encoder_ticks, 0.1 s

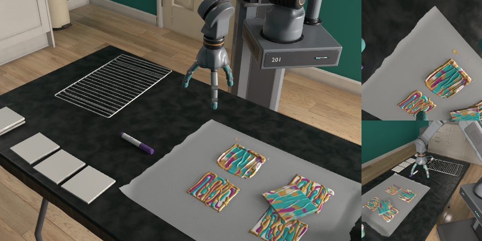R joints 43 37 103 -13 46 -113, 421 -341 171, -1 -1 -100, 52 86 -1, 142, tips 0 -82 147, 71 41 147, -71 41 147. Torso joints 526. Camera 1498 -569 839, -81 10 -58, 12 99 2
2538,2474,3219,1900,2572,759,142,0,-82,147,71,41,147,-71,41,147,526

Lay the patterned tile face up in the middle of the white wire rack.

2496,2493,3197,1899,2579,936,142,0,-82,147,71,41,147,-71,41,147,526
